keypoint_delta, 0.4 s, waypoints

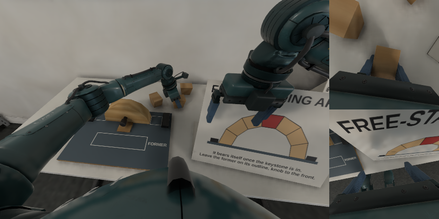R 181 245 201, 0 100 0, 100 0 -9, 110. L 74 444 484, 37 93 7, 17 1 -99, 50. Base. Camera 453, 0 72 70, 100 0 0

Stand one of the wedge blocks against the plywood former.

L500429500499499510502499490
